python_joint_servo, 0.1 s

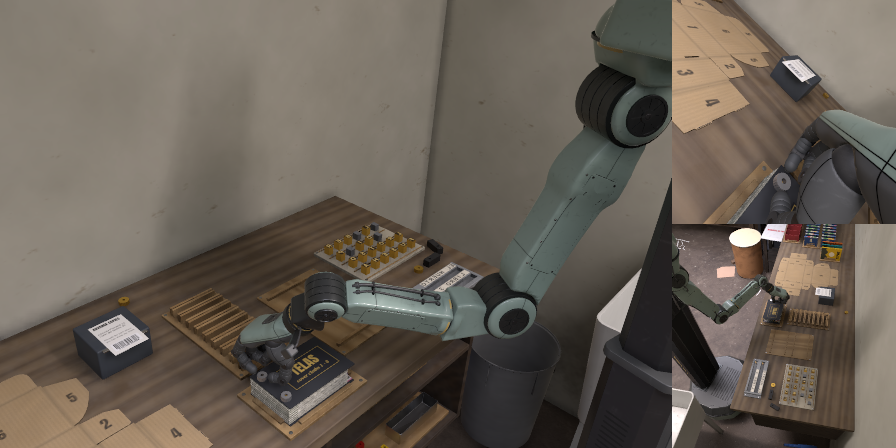R joints -65 15 91 -24 -76 39, 382 504 54, 1 -1 -100, 90 44 0, 15, tips 22 33 129, 23 80 131, 8 52 90, -13 49 80. Torso joints 756. Base. Camera -426 928 899, 71 -51 -48, -57 -82 3
arm.servo_j([-1.142, 0.254, 1.581, -0.413, -1.332, 0.682])
arm.gripper.move(0.015)
arm.move_thumb(0.022, 0.033, 0.129)
arm.move_index(0.023, 0.080, 0.131)
arm.move_middle(0.008, 0.052, 0.090)
arm.move_ring(-0.013, 0.049, 0.080)
torso.move(0.756)
base.move(0.000, 0.000, 0.000)

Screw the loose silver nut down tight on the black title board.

arm.servo_j([-1.070, 0.226, 1.622, -0.214, -1.238, 0.345])
arm.move_ring(-0.013, 0.048, 0.079)
